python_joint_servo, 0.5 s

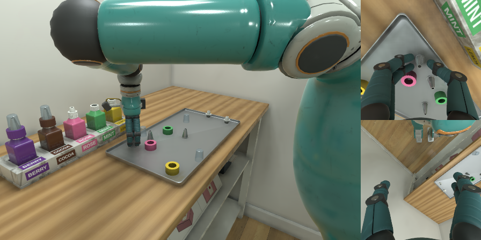R joints 111 53 -47 120 122 -108 12, 293 -83 1162, 0 0 -100, 0 100 0, 126, tips 0 -75 146, 12 74 147, -12 74 147. L joints 42 88 -45 100 -94 73 21, 406 464 830, 0 0 -100, 100 -5 0, 25, tips 0 21 145, 12 -22 146, -12 -21 147. Torso joints 466. Base. Camera -246 528 1170, 87 -30 -39, -31 -95 3
right.servo_j([1.942, 0.917, -0.829, 2.099, 2.131, -1.889, 0.201])
right.gripper.move(0.126)
right.move_thumb(0.000, -0.075, 0.146)
right.move_index(0.012, 0.074, 0.147)
right.move_middle(-0.012, 0.074, 0.147)
left.servo_j([0.733, 1.539, -0.787, 1.750, -1.633, 1.268, 0.361])
left.gripper.move(0.025)
left.move_thumb(0.000, 0.021, 0.145)
left.move_index(0.012, -0.022, 0.146)
left.move_middle(-0.012, -0.021, 0.147)
torso.move(0.466)
base.move(0.000, 0.000, 0.000)

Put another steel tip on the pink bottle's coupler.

left.servo_j([0.728, 1.530, -0.792, 1.744, -1.643, 1.260, 0.361])
left.gripper.move(0.017)
left.move_thumb(0.000, 0.018, 0.145)
left.move_index(0.012, -0.016, 0.147)
left.move_middle(-0.012, -0.016, 0.147)
